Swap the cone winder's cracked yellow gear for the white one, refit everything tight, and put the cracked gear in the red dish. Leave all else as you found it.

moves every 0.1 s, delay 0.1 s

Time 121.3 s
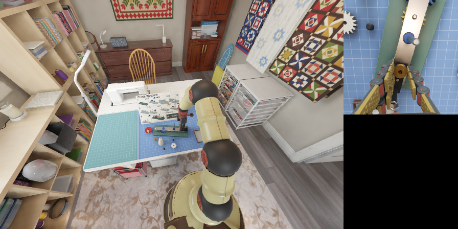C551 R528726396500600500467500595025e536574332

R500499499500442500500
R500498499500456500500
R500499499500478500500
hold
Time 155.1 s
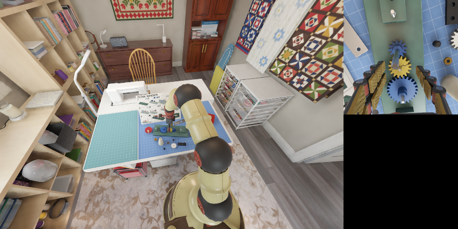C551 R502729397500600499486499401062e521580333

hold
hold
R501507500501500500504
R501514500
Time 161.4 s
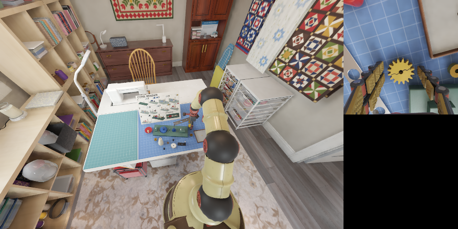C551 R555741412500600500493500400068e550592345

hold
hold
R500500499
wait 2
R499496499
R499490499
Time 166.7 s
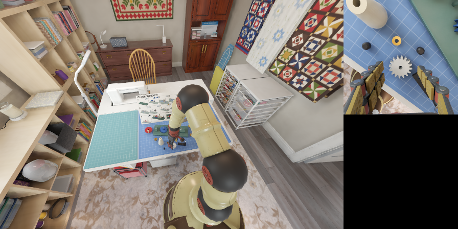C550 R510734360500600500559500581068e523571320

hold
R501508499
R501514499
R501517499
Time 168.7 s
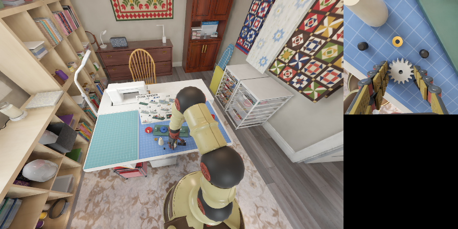C550 R510740360500600500558500581052e522575323

hold
R501498499
R501495499
R501489502500505500500
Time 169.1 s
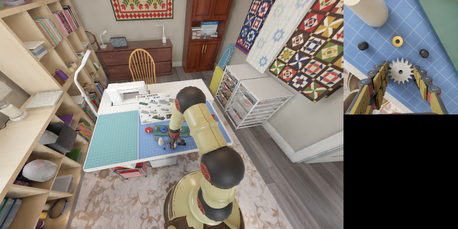C550 R510740360500600500558500581051e522575323

R500483506500513500500
R498480513500525500500
R497481518500536500500
R496484522500544500500
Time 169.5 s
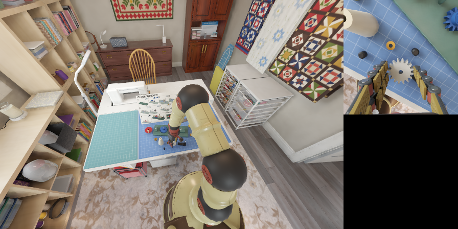C550 R509733364500600500576500565051e523571321

R495487523500547500500
R495488524500548500500
R496490524500548500500
R496490524500548501500
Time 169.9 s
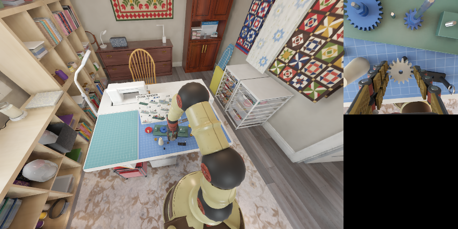C550 R507727373500600500600500504051e524569321

R496492523500548501500
R495493524500549500500
R495494524500549500500
R495496524501549500500
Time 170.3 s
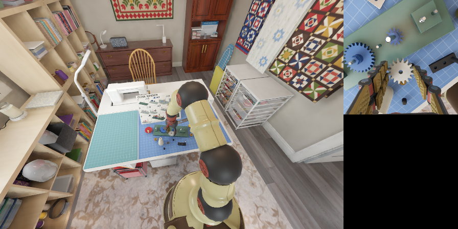C550 R505724383500600499579500439051e523570324

R495497524501549500500
R496500523501548500500
R496502523501547501500
R496506519501540501500
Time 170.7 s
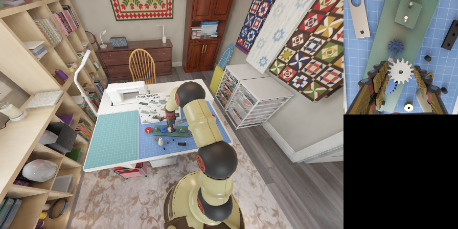C550 R503723393500600500523500403051e523573328

R497510514500529500500
R499511508500517500500
R500507503
hold
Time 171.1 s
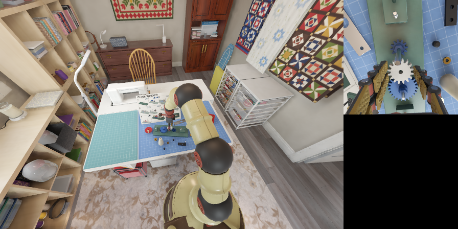C551 R502726398500600499486499401051e522578332

R501500498501500500500
hold
hold
hold
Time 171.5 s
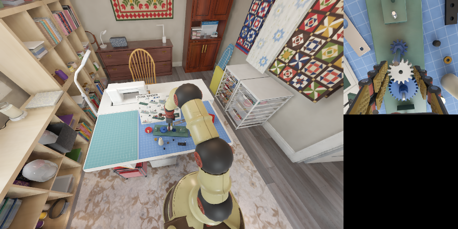C550 R502726398500600501485500401051e521578332

R501501500
R502502499
R502503499
R501505499500501500500
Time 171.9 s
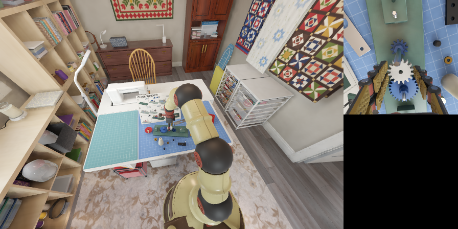C550 R502727398500600500485500401051e521579332

R501505499
R501506499
R501505500
R501506500
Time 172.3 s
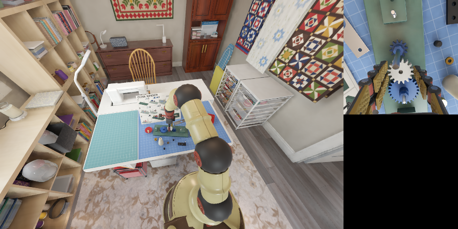C550 R502729398500600500485500401051e521580333

R501506499
R501506499
R501506499
R501506499
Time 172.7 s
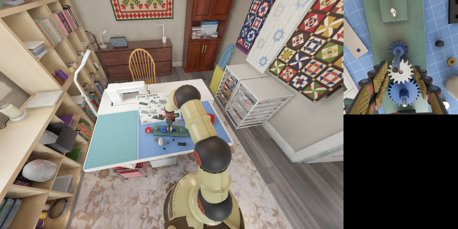C550 R502731398500600500485500401051e521581334

R501506499
R501506499
R501506499
R501505499
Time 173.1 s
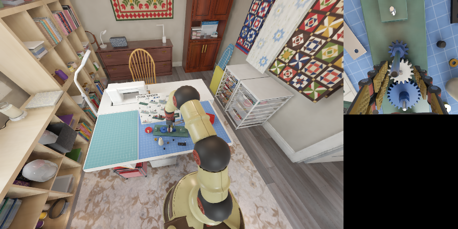C551 R502734398500600500485500401051e521583335

R501504499
R501504500
R501503500
R501503500
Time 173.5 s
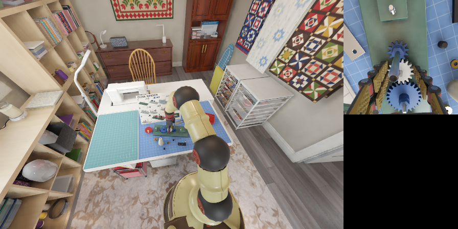C550 R502735398500600500485500401051e520584336

R501503499
hold
hold
R501501500
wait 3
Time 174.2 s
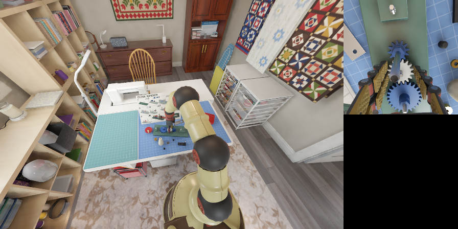C550 R502735398500600500485500401051e520584336

R501500499
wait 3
R501500499500500500515
R501500499500500500511
hold
hold
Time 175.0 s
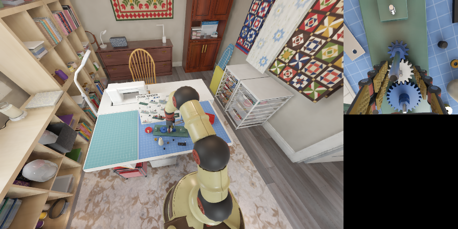C550 R502735398500600500485500401051e520584336

hold
hold
R501499500
R501494500
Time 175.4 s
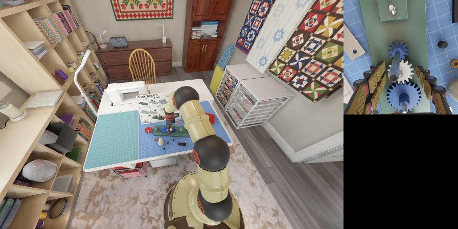C550 R502735398500600500485500401062e520584336

R501487498
R501478491500499501500
R500475482
R498482468499498500500
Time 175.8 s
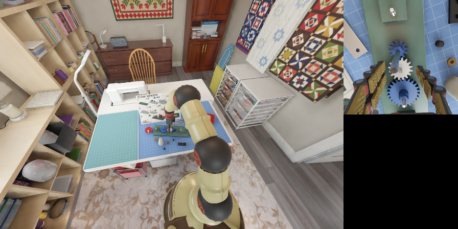C551 R502730397500600500485500401062e521580333

R496494457499497500500
R495505452499496500500
R495512453500496500500
R496518459499497500500
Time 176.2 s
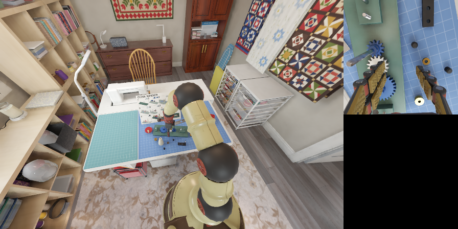C550 R500726382500600500489500401062e520572325

R497521466499498500500
R498519478
R500516488
R501508496
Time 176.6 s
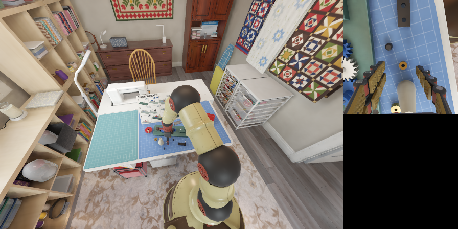C550 R498733368500600500492500400062e517573322

hold
hold
hold
R501501499
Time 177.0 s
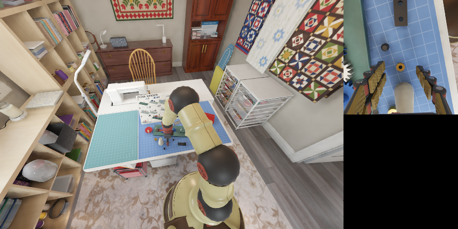C550 R498735367500600500492500400062e516574323

hold
hold
R501501499
hold
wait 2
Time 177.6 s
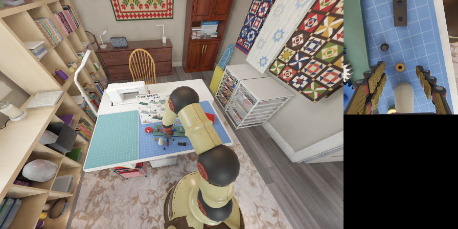C550 R498736367500600500492500400062e516575323

R501503500500500500470
R501506500
R501507499
R501507499
R501507500
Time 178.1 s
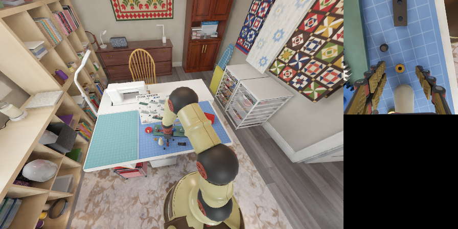C550 R498737367500600499492499400058e516576324

R501507500
R501508500
R501508500
R501506499
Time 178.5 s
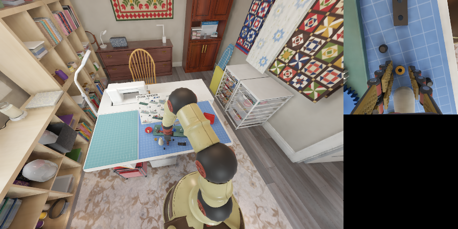C550 R498740367500600499492499400032e515578325

hold
hold
hold
R501502499500499500490
R501502499500499500490
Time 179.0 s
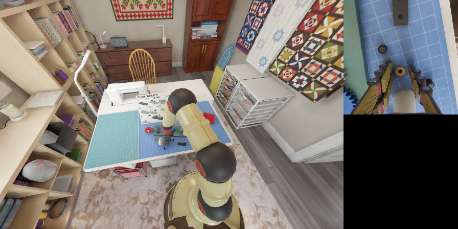C550 R498741367500600500492500400032e515579326

R501502499500500500490
hold
hold
R501502499500500500490
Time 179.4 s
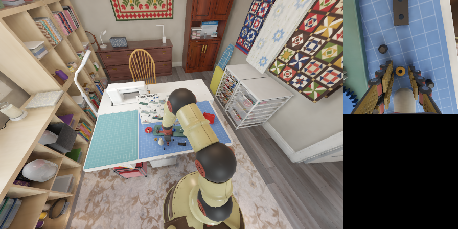C550 R497741367500600500492500400027e515579326

R501501499500500500490
R501501499500500500491
hold
hold
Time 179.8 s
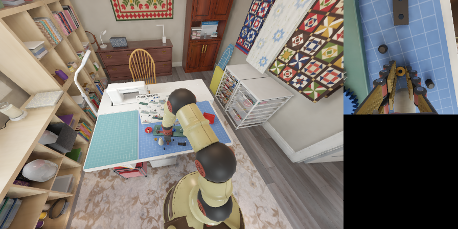C550 R498741367500600500492500400018e515579326

hold
hold
R501499499
R501495499
R501488503
